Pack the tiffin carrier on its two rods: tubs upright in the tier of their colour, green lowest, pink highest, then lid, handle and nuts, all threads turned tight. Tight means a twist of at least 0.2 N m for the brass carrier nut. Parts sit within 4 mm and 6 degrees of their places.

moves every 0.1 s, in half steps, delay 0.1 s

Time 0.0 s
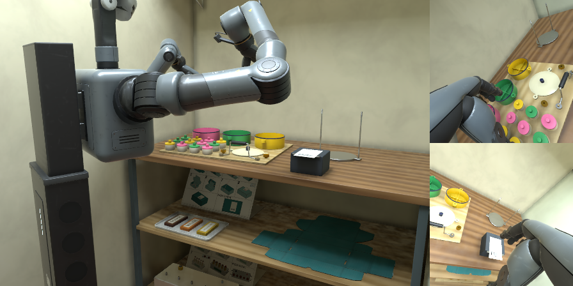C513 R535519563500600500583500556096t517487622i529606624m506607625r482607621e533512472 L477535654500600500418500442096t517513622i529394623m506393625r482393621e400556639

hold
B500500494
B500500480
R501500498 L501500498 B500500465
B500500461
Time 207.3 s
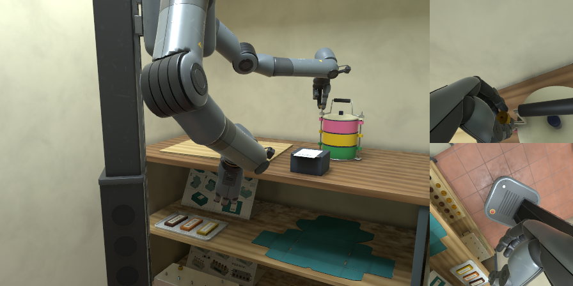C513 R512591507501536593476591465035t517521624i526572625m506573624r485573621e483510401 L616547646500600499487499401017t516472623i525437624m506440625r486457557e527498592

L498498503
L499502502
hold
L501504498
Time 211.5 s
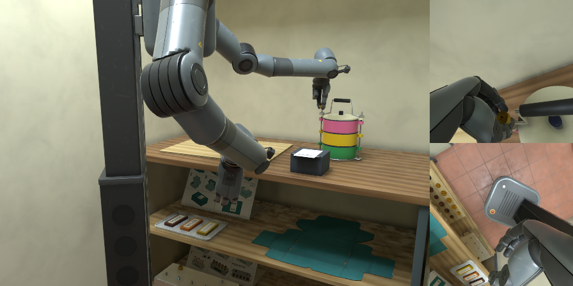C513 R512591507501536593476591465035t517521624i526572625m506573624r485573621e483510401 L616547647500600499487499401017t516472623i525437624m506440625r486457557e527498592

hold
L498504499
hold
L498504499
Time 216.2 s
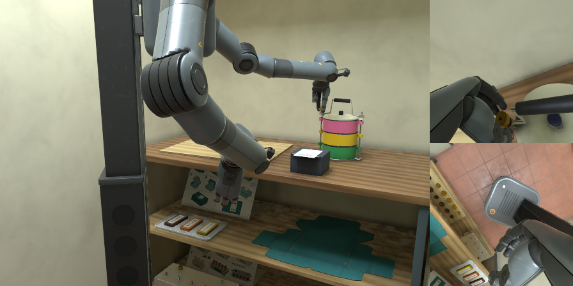C513 R512591507501536593476591465035t517521624i526572625m506573624r485573621e483510401 L616550647500600499487499401033t517478623i526429624m506428624r487460564e527498592

L487454501500498500500
L454458503500490500500
L416476503500480500500
L393498505500476500500
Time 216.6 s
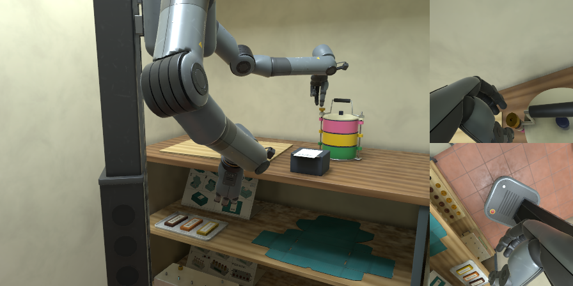C513 R512592507501536593476591465035t517521624i526572625m506573624r485573621e483510401 L609543647500600500493500400033t517478623i526429624m506428624r487460566e519504595

L390516505499476502500
L395530506499476502500
L397536505499476502500
L398540504499476502500e424534494
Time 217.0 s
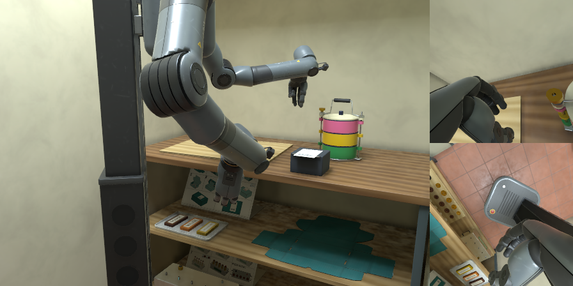C513 R512591507500536593476591465035t517521624i526572625m506573624r485573621e483510401 L586546649501600500511500401033t517478623i526429624m506428624r487460566e501515595

L398542504499476502500
L397542505499476502500
L397540505499476502500
L400540505499476502500
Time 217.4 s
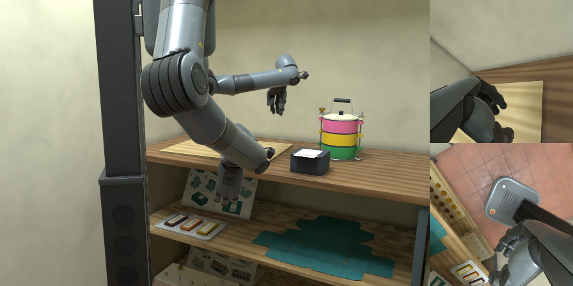C513 R512591507500536593476591465035t517521624i526572625m506573624r485573621e483510402 L563555649501600500528499404033t517478623i526429624m506428624r487460566e485521591

L400540505499476502500
L406538504500478500500e433510481
L411536503502480501500
L430528503501484503500
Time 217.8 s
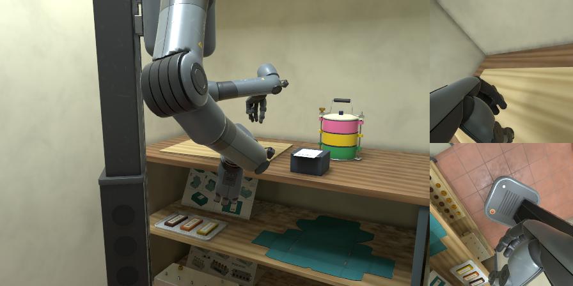C513 R512591507501536593476591465035t517521624i526572625m506573624r485573621e483510402 L542563650501600500544499410033t517478623i526429624m506428624r487460566e470524586

L454518503499490502500
L479510503500494500500
hold
hold
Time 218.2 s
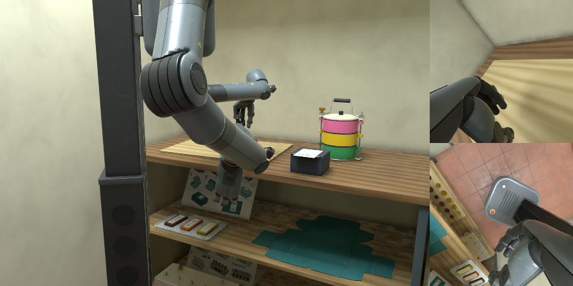C513 R512591507501536593476591465035t517521624i526572625m506573624r485573621e483510402 L533567651501600500551500414033t517478623i526429624m506428624r487460566e467524584

hold
hold
B500500495
B500500485
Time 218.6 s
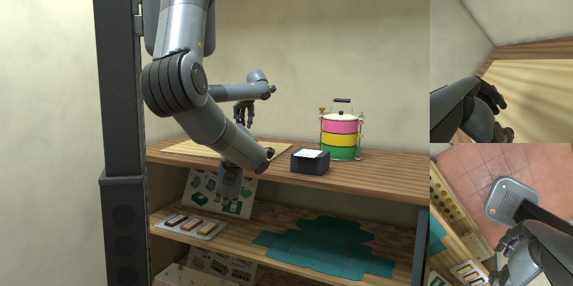C513 R512591507501536593476591465035t517521624i526572625m506573624r485573621e483510401 L533567651501600500551500414033t517478623i526429624m506428624r487460566e467524584

B500500472
L502498497 B500500460
B500500449
R499500497 B500500440
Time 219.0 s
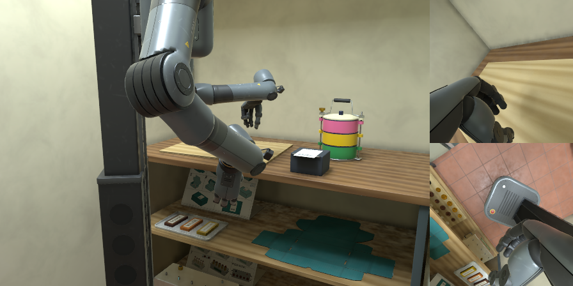C513 R512591503509536593473591467035t517521624i526572625m506573624r485573621e472510400 L547567644501600500542500409033t517478623i526429624m506428624r487460566e476524584

L501500498 B500500433
B500500429
L501500498 B500500426
B500500424
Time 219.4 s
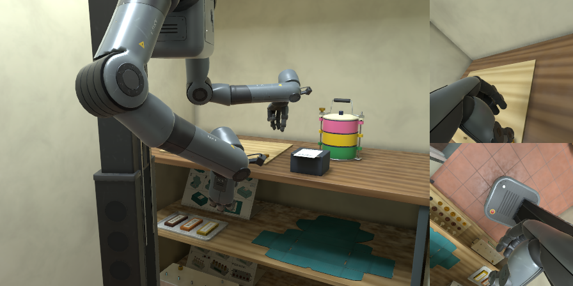C513 R511591493528536589467591473035t517521624i526572625m506573624r485573621e450510401 L574567624501600500523500403033t517478623i526429624m506428624r487460566e493524579

B500500424
B500500427
B500500433
B500500440
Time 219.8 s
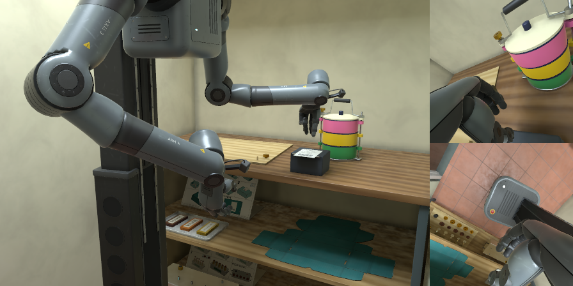C513 R507591483547536580462591481035t517521624i526572625m506573624r485573621e427510407 L599567595501600500500500400033t517478623i526429624m506428624r487460566e510524571

B500500448
L501500503 B500500458
B500500469
L498500503 B500500482
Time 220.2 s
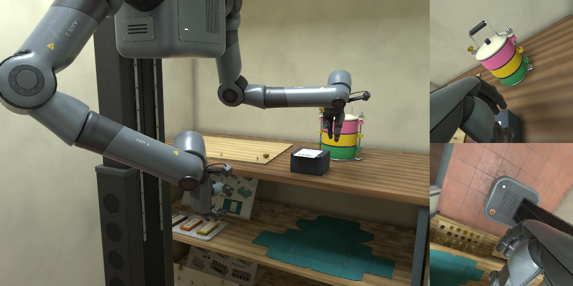C513 R504591476559536572459591488035t517521624i526572625m506573624r485573621e415510413 L612567573501600500485500401033t517478623i526429624m506428624r487460566e519524564

R502500501 B502500494
B510500508
R502500501 B525501521
B539501533
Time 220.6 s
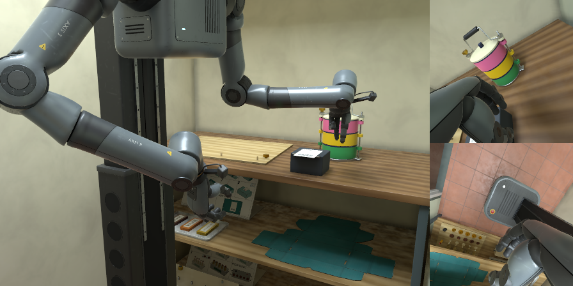C513 R505591475559536572460591487035t517521624i526572625m506573624r485573621e421510409 L613566573501600500485500401033t517478623i526429624m506428624r487460566e522524563

L511506498 B549502538
B553502541
B551502539
B541501532
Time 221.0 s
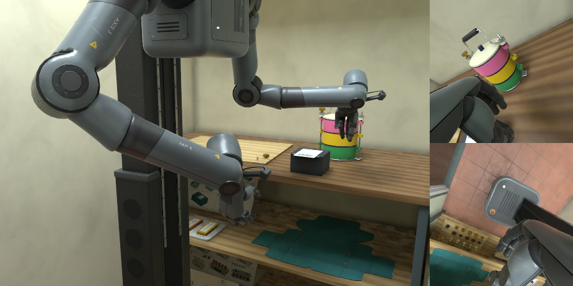C513 R529592469550536579461591483035t517521624i526572625m506573624r485573621e452510394 L624567580500600500497500400033t517478623i526429624m506428624r487460566e533524559

B529501521
B513500509
L493496500
hold
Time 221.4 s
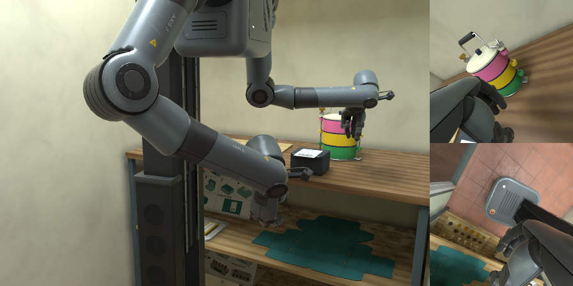C513 R540592468545537581462590481035t517521624i526572625m506573624r485573621e463510390 L628567583500600500502500400033t517478623i526429624m506428624r487460566e537524558

L496496499500500500500
hold
hold
L503502499
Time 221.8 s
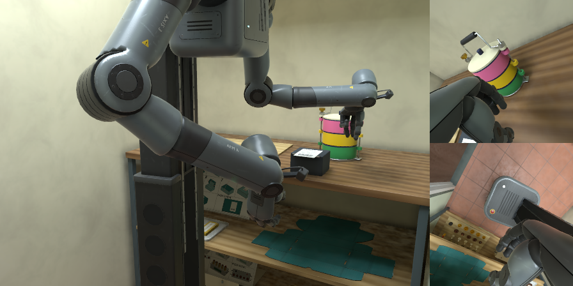C513 R538591468546536581462591481035t517521624i526572625m506573624r485573621e462510390 L627567583500600500502500400033t517478623i526429624m506428624r487460566e538524557

hold
hold
L484500509500496500500t500499500i500499500
L470504519500492500500t500495499i500501500m500502500r500500499
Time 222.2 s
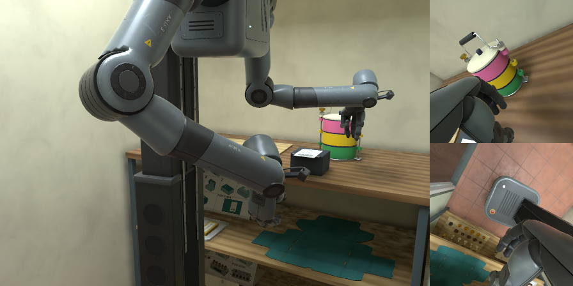C513 R538591468546536581462591481035t517521624i526572625m506573624r485573621e462510390 L627567583500600500502500400033t517478623i526429624m506428624r487460566e537524558

L450506531500488500500t500499500i500499500m500500501r500500501
L432506543500482500500t500495499i500502500m500502500r500500499
L419508549500478500500t500502500i500500501m500499500r500500501
L414508553500478500500t500502501e439494505
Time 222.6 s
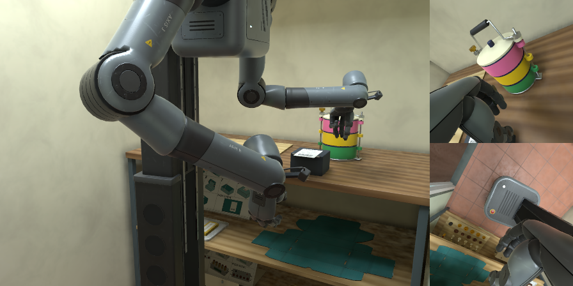C513 R539592468546536581462591481035t517521624i526572625m506573624r485573621e462510390 L615568591501600500514500401029t517474623i526429624m506430624r487460566e526524557

L414508553500478500500m500499500e441490506
L414510553499476502500e445490499
L414510553501476503500e447488500
L412510554502478501500e442478518
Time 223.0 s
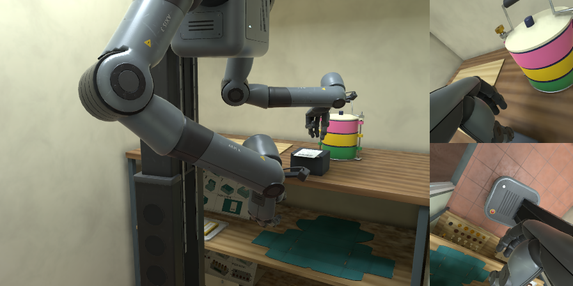C513 R539592468546536581462591481035t517521624i526572625m506573624r485573621e462510390 L595570602501600500531499405032t517477624i526429625m506429624r487460567e513522558

L412510554500478500500e444474518
L411508556499476502500e449472518
L412508554499476502500e450470520
L414508553500478500500e454474510
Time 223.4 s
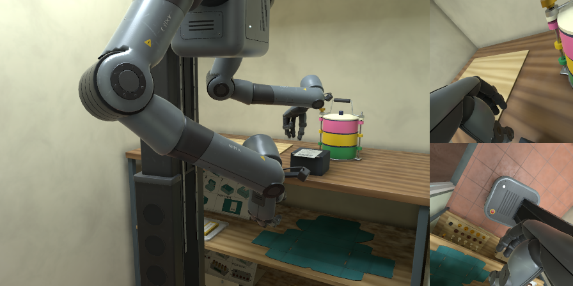C513 R539592468546536581462591481035t517521624i526572625m506573624r485573621e462510390 L573572616500600500549499413032t517477624i526429625m506429624r487460567e501516562

L414512553502478501500e457472510
L416520549502478501500e463470516
L439546536500482500500e484486509
L467572521500488500500
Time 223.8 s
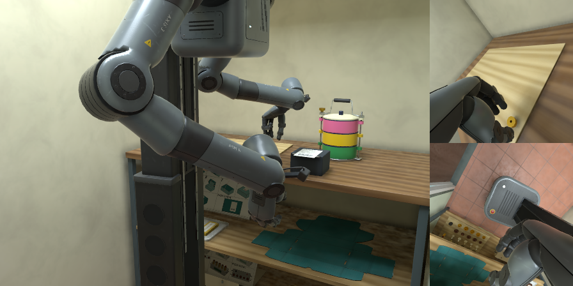C513 R538591468546536581462591481035t517521624i526572625m506573624r485573621e462510390 L556578626501600500562500421032t517477624i526429625m506429624r487460567e494510564

L487572508
L499554502
L501528498
L499508497500498500500
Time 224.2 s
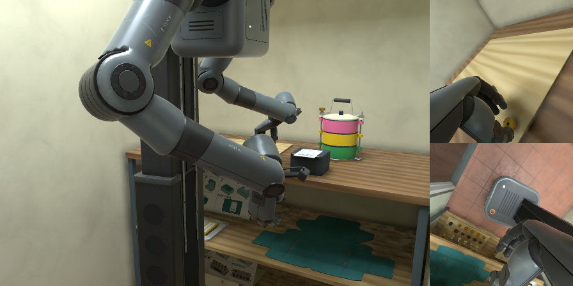C513 R539592468546536581462590481035t517521624i526572625m506573624r485573621e462510390 L555590627500600500564500423032t517477624i526429625m506429624r487460567e497513563

hold
hold
L494512498
L489524498501502503500
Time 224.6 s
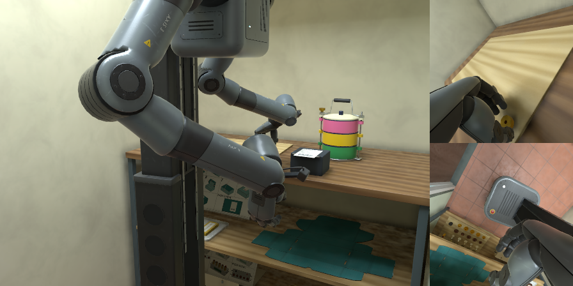C513 R539591468546536581462591481035t517521624i526572625m506573624r485573621e462510390 L554591627500600500564500423032t517477624i526429625m506429624r487460567e497513563

L492526497
L497522498
L498514499
hold
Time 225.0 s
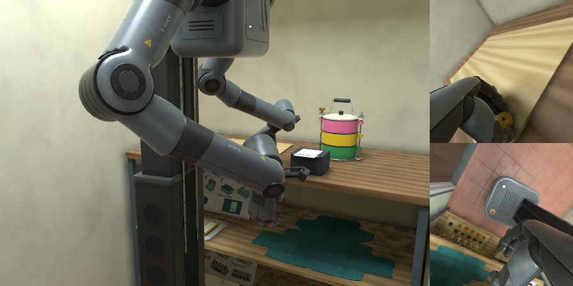C513 R539591468546536581462591481035t517521624i526572625m506573624r485573621e462510390 L553594627499600500564501423032t517477624i526429625m506429624r487460567e498514562

hold
hold
Lt500494500i499506500m500505501
L500510500m500505500
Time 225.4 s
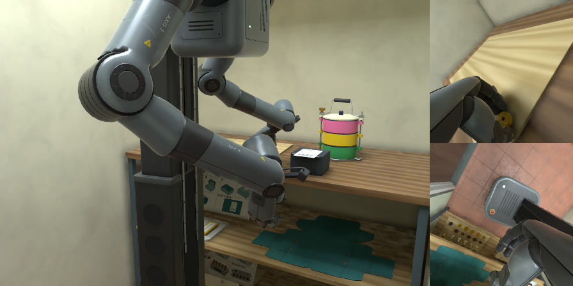C513 R539592468546536581462591481035t517521624i526572625m506573624r485573621e462510390 L553594627500600501564501423032t517477624i526429625m506429624r487460567e498514562

Lt500493500i499507500m500505500
Lt500493499i499508499m500506499
Lt501492499i499507499m500505500
Lm500505500
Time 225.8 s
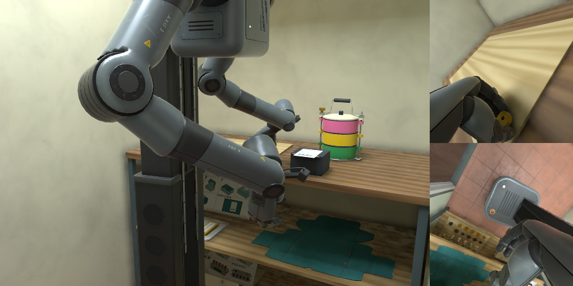C513 R539592468546536581462591481035t517521624i526572625m506573624r485573621e462510390 L553594627500600500563500423021t516475624i525437625m506437624r487460567e498514562

Lt501497499i500501499m500505500
Lm500505500
Lm500505500
Lt501493499i500502500m500500499r500500499
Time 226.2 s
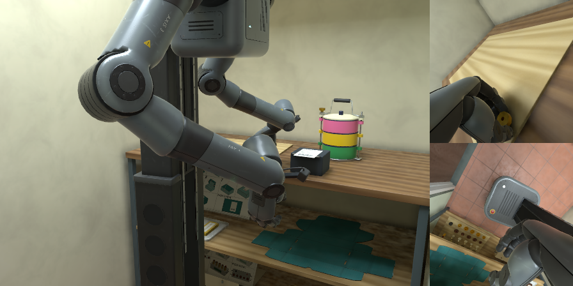C513 R539592468546536581462591481035t517521624i526572625m506573624r485573621e462510390 L553595627500600500563500423020t516475624i525437624m506441625r487460567e498514562

Lt501488498i500504499m500501498r500500497
Lt502484497i500506499m500503498
L496496502r500500497
L496470502500502500500r500500497e482486505
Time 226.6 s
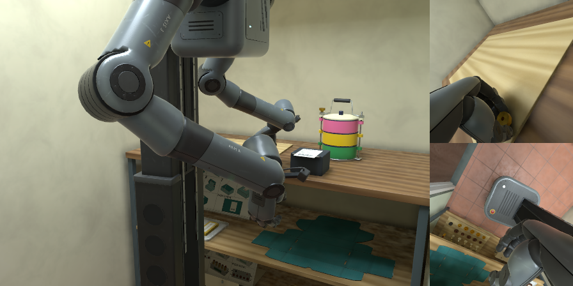C513 R539592468546536581462591481035t517521624i526572625m506573624r485573621e462510390 L553594626500600500563500423018t516473624i525438625m506441624r487460564e497514562

L501434503500506500500i499507498m500505498r500500497e470478509
L502408501502508501500t501488497r500500497e467474509
L516404498500516500500r500500497e474476514
L541414496500526500500e487478523
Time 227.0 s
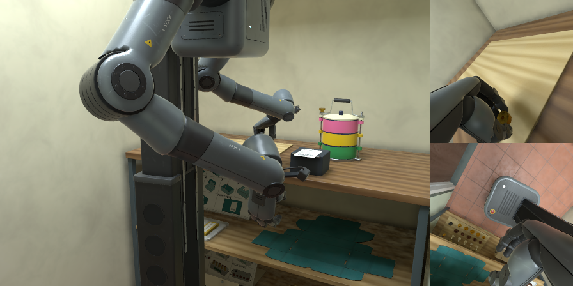C513 R539591468546536581462591481035t517521624i526572625m506573624r485573621e462510390 L553579627500600501560501420017t516472624i525437625m506440625r487460561e491509564

L559428499500532500500r500499497e500482529
L568438500500534500500e509482533
L566444499499536502500e512484535
L567444497500536500500r500499499e514484536
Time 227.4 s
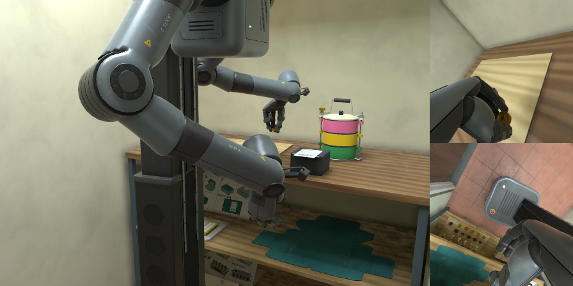C513 R539591468546536581462591481035t517521624i526572625m506573624r485573621e462510390 L568562626499600500535501406017t516472624i525437625m506440625r487459557e492505571

L565442496498536499500e517482536
L567442497498536499500e519482537
L567444497498536499500e521482536
L569444498500536500500e524482536
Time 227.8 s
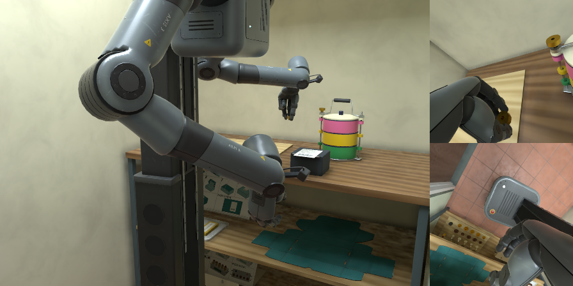C513 R539592468546536581462591481035t517521624i526572625m506573624r485573621e462510390 L581551625500600500511500401017t516472624i525437625m506440625r487458557e496501579

L568444500501536498500e527480535
L569444498499536497500e528480533
L567444497498536499500
L565444496500536500500
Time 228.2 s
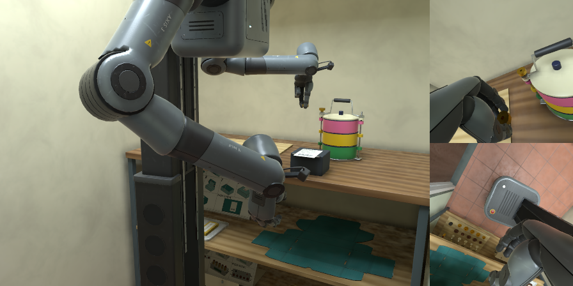C513 R539591468546536581462591481035t517521624i526572625m506573624r485573621e462510390 L598537625500600500480500402017t516472624i525437625m506440625r487458557e503497587

L567448497501536498500
L567458497499536497500
L569470498498536499500e538480526
L567482497500536500500e539480524
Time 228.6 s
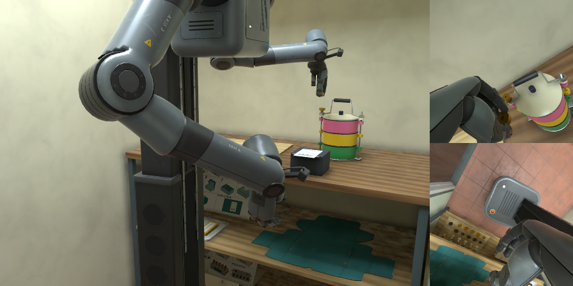C513 R539591468546536581462591481035t517521624i526572625m506573624r485573621e462510390 L611529624500600500457500410017t516472624i525437625m506440625r487458557e512493593

L567492497501536498500e540484520
L567498497499536497500
L567500497498536499500
L568500496500536500500
